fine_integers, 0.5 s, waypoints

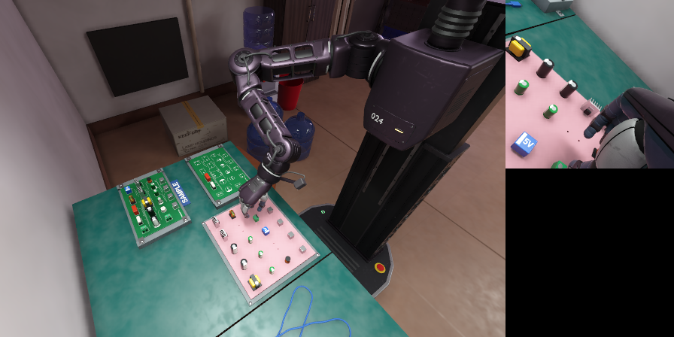R 462 -90 58, 1 0 -100, 100 -2 1, 16, tips 13 19 104, 13 59 106, 5 36 62, -8 34 55, -18 33 50. Base. Camera 682 225 640, -39 -57 -73, -83 56 1
46185,-9019,5817,22367,21940,75,1581,1254,1936,10444,1275,5924,10574,539,3630,6203,-848,3432,5509,-1809,3287,5018,0,0,0

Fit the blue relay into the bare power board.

45243,-4498,5040,22341,22106,45,1590,1268,1923,10446,1268,5921,10571,479,3605,6139,-849,3431,5513,-1787,3291,5033,-12,9,1
